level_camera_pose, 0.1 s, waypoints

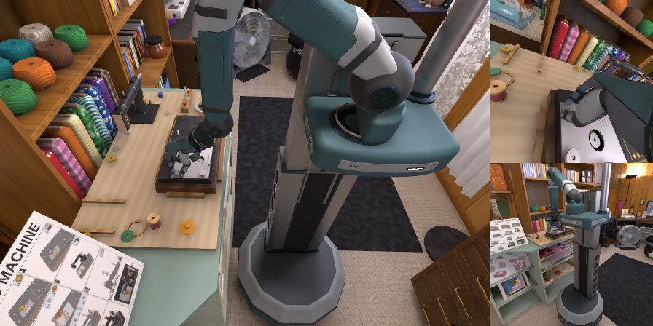R -193 641 526, -14 97 -20, -88 -3 48, 5, tips 16 33 124, 18 60 126, 6 45 62. Base. Camera 1606, 2 75 66, 100 -2 0
R452660382486597480412497548005t500500500i500500500m500500500 B500500500

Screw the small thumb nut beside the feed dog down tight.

R453660383483596478415497552000t506525490i502473488
